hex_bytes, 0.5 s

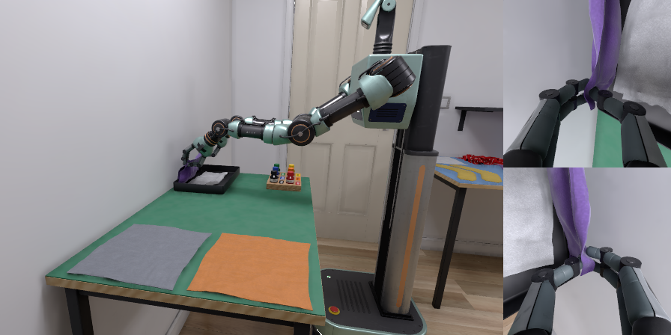R -240 273 1346, -74 68 -1, -67 -73 12, 0, tips 0 -6 142, 12 6 144, -12 7 144. L -274 274 1156, -69 68 26, 67 73 -12, 0, tips 0 10 143, 12 -2 146, -12 -3 144. Base. Camera 386, 0 24 97, 100 -2 0

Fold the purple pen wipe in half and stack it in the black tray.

7FC6FD8158BA80081BFFF8008008008008008008008008007F89108157447FB7EAFFF800800800800800800800800800800800800
